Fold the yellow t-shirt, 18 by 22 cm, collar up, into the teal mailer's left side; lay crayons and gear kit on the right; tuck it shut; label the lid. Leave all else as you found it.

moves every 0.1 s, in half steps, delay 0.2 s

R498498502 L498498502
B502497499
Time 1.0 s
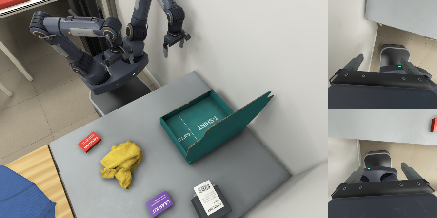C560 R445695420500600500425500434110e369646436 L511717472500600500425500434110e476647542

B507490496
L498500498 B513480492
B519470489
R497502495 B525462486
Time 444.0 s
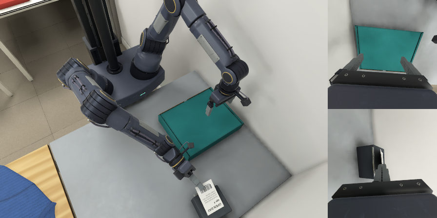C560 R536721285568532434518405473000e444646336 L556694364500600500415500447110e510605420

R500488498504500501500
R498488500504500503500
R498486500504500503500
R498486500504500503500
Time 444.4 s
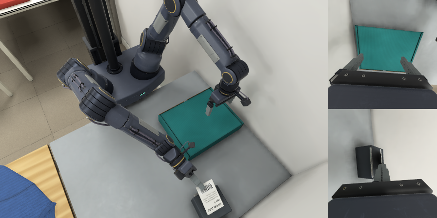C560 R537719285568534435519406470000e443643337 L556694364500600500415500447110e510605420

R498484502504500501500
R499482504504500501500e494492501
R498482502504500501500
R498482502
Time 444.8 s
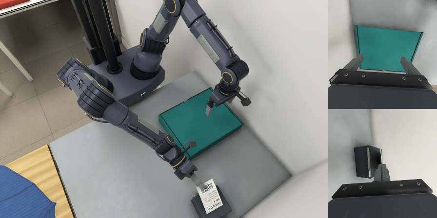C560 R536716285567537436520408468000e443640338 L556694364500600500415500447110e510605420

R498484502504500503500
R498484502
R498482502502500500500
R498490502502500500500
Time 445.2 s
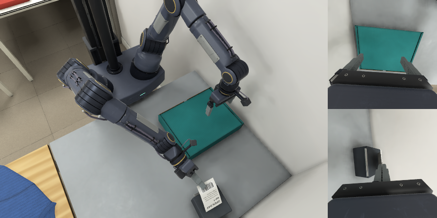C560 R536713285567540437522409465000e441637340 L556694364500600500415500447110e509605420

hold
R498498502
hold
R497496506 L498498502500502500494
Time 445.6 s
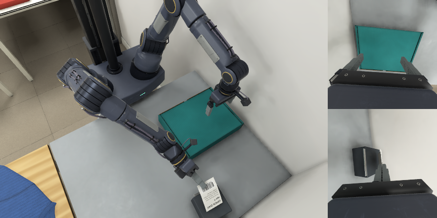C560 R536711285566541437522409464000e441635341 L556694364500600500415500447110e509605420

R494494523 L498498500502502500500
R488490545 L500498498506500503488
R486488556 L501498496506500503500
R488488557 L499498496506500503482
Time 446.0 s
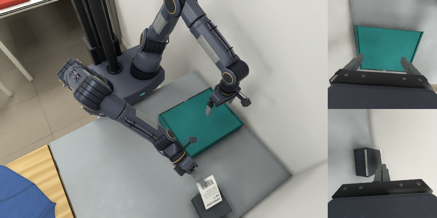C560 R535710289566541437522409464000e441634342 L556694364499600501415500447110e510605419

R488488557 L499498496506500503500
R488488557e497480518 L501498496506500503493
R495496562e501488514 L501498496506500503500
R502500567500498500500e511492518 L498498498505500505494
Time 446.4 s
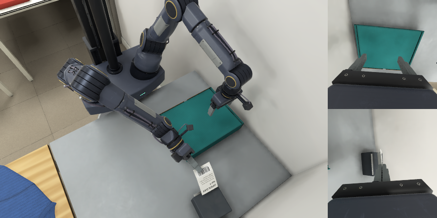C560 R533708301566541437522409464000e440628346 L557694363497600506415500447086e511607416

R505504572 L500498498505500505500
R507504572500496498500 L501498496506500503494
R507506572 L499498496506500503500
R506504570500498498500 L499498496506500503494
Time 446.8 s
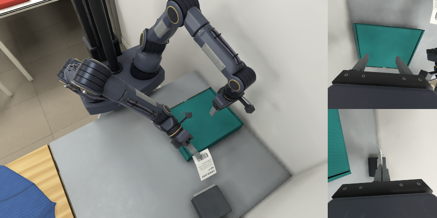C560 R534708316567541438522409464000e442625351 L557694362493599510415500447074e512610413

R505504572 L501498496506500503500
R505504572502496500500e518500522 L499498496506500503494
R505504572e519502520 L499498496506500503500
R506504570500498498500 L499498496508500503493
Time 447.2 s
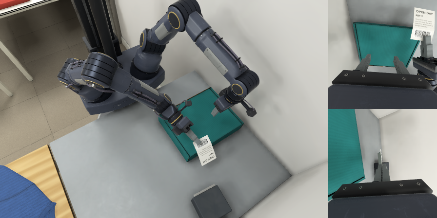C560 R535710331569540440522409464000e446625356 L558694360491599514415500447062e513612409

R505504572500498498500 L501498496508500503500
R505504572500496498500 L501498496506500503494
R505504572 L499498496506500503500
R505504572500498500500 L498498498506498503494
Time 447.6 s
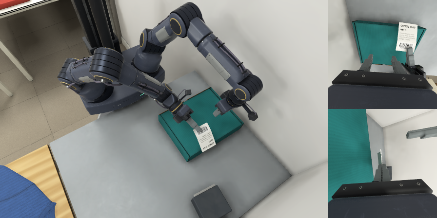C560 R537711347571540442522409464000e451625362 L558693359488597519415500447049e514615405

R505504572502496500500 L501498496506498503500
R505506572502496498500e521510528 L501498496506500503494
R504504568500498498500e523512529 L499496496506500503500
R504504566 L499496496506500503500
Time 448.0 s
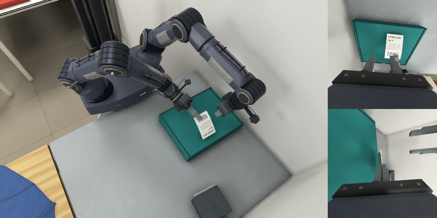C560 R538712362572540444523410464000e456625370 L558693358485596523415500447037e516618402

R503500541500498500500
hold
hold
hold
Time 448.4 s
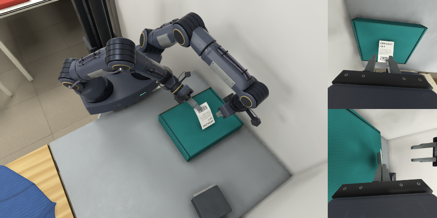C560 R539713373573540445523409464000e460627376 L559693358484595526415500447036e517621400

R498502502 L493506503
R498506502 L491514504
R498508500 L491518504
R496506497 L491518504
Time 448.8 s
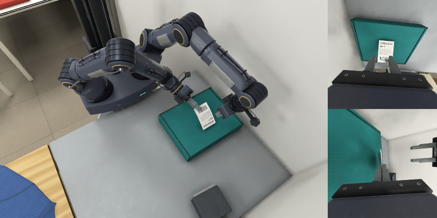C560 R539714373573540445523410464000e460627376 L558694358484595526415500447036e517621400

R496506499 L489516504
R498506500 L489516504
R498506500 L491516504
R498508502 L491516504
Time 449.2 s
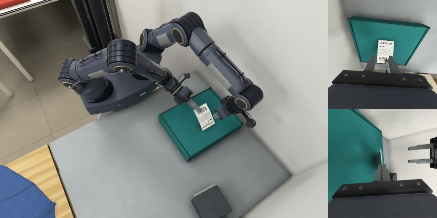C560 R539715373573540445523410464000e461628376 L556698358484595526415500447036e516621400

R495510503504500501500 L491516504
R493510507506500503500 L491516504
R493510507507500505500 L491516503
R494510509507500505500 L489518504
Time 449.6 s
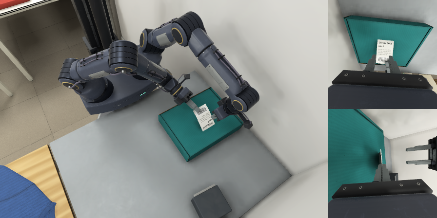C560 R539718373573542445523410463000e462629376 L555703359484595526415500447036e516620400

R495508507508500503500 L489518504
R495508505506500503500 L491516504
R495508503506500503500 L491516503
R495510505506500503500 L491516504
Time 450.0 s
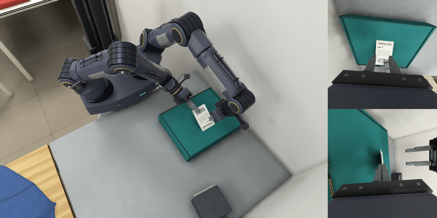C560 R538720375571547448526413458000e462629375 L554707360484595526415500447036e516620400

R495510505506500503500 L489516504
R495508505506500503500 L491516504
R495508503506500503500 L491518504
R496508501506500503500 L491518504
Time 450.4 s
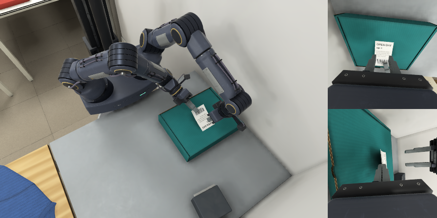C560 R538722376570551450529416455000e462630374 L552711361484595526415500447036e516621399

R498508502506500503500 L491516504
R498506502504500503500 L491516504
R498506502504500503500 L491516504
R496508501506500503500 L489516504
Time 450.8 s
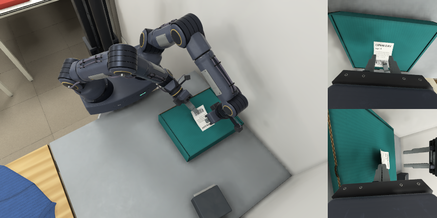C560 R537725376569555452531418451000e462630373 L551715362484595526415500447036e515621399

R496508501506500503500e499506486 L489518502
R498506502506500503500 L491516503
R498506502506500503500 L491516504
R498506502506500503500 L491516504
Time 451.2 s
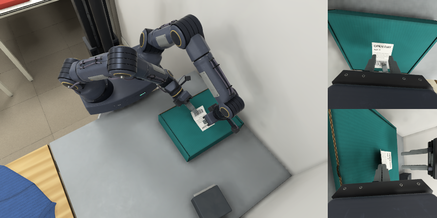C560 R537726376567558454533421448000e461631371 L549719362484595526415500447036e515622398

L493510503
hold
hold
hold
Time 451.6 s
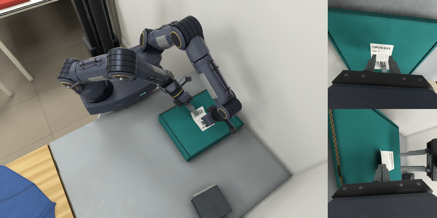C560 R537728376566561456534423446000e461631370 L548722363484595526415500447036e515622397

L498506502
L498516502e500512488
L498522502e500514486
L498522502e502512488
L497520504e504512491
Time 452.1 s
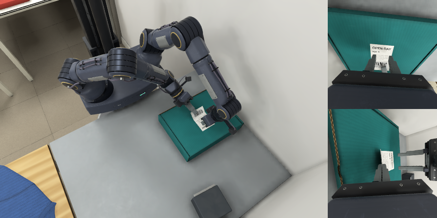C560 R537728376566560456534423446000e461631370 L548724363484595526415500447036e515623397

L495518503
L498512502
L498506500
L498504500
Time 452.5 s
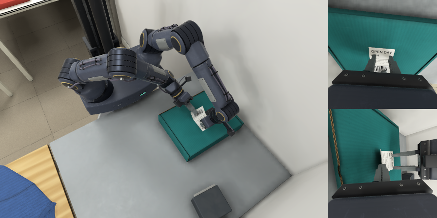C560 R537728376566560456534423446000e461631370 L548729363484595526415500447036e516625395

L498504500
L498504502
L498504502
L498506502
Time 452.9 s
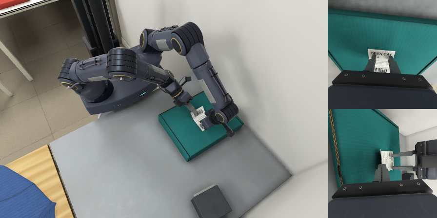C560 R537728376566560456534423446000e461631370 L548730363484595526415500447036e516626394

R498498500 L498506500
L498506500500500500500
hold
hold
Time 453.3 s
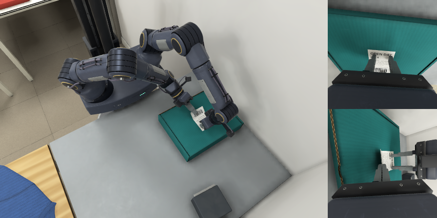C560 R537728376566561456534423446000e461632370 L548731363484595526415500447036e516626394

R498494500500500500513
hold
R498492500
hold
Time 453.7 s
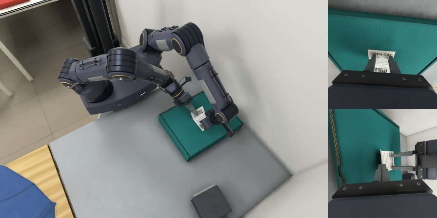C560 R537728376566562456535424445000e461631370 L548731363483595526415500447036e516627394

hold
hold
hold
hold
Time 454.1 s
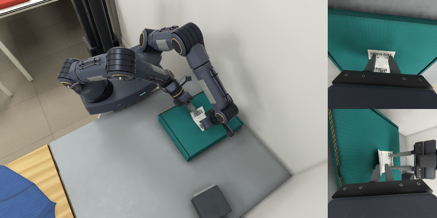C560 R537727376566561456534424446013e461631370 L548731363483595526415500447036e516627394

R493496503
R491492506
R488490508
R488490508
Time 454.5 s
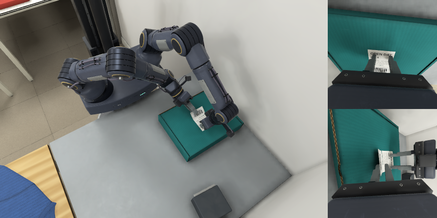C560 R537727377566561456534423446013e461631370 L548731363483595526415500447036e516627394

R489488506
R489488506
R489490506
R488490508
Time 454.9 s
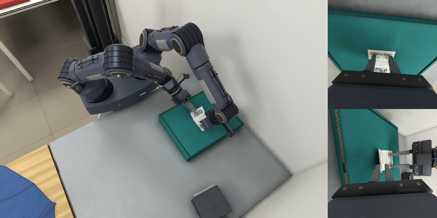C560 R534725378566561456534423446013e459629371 L548731363483595526415500447036e516627394

R488490508
R489490506
hold
hold
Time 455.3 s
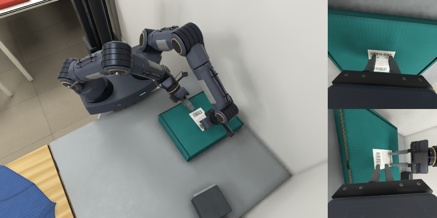C560 R532723380566561456534424446013e458627371 L548731363483595526415500447036e516627394

hold
R469488482498500502512
R438476462497502506525e454466473
R427470454497502508500
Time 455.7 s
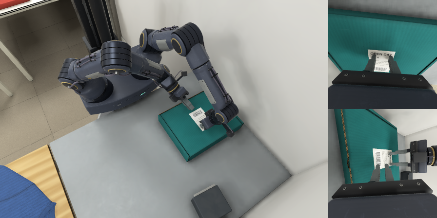C560 R531722379566561456535423446013e457626371 L548731363483595526415500447036e516627394

R429472455497502508535
R429472455497502508500
R427472452495502507518
R427470454495502507500e430464483
